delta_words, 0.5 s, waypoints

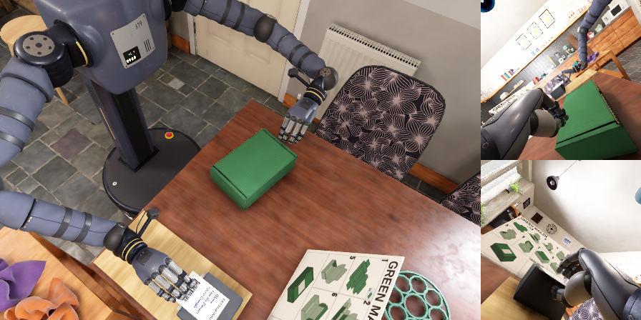R -85 777 135, 72 47 -51, 38 -88 -27, 28, tips 15 27 124, 21 69 125, 4 71 125, -13 72 121, -28 74 109. L 183 736 568, -29 86 -41, 51 50 70, 0, tips 14 -47 122, 22 -51 126, 5 -50 125, -13 -50 122, -27 -53 109. Base. Camera 1612, 5 84 54, 100 -6 0

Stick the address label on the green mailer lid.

R right 0 close 9t500503500i500495500m500493500r500493500l500493500 L left 1 down 1 near 1t505475486i498519491m500508496r500500500l500500500 B500500500
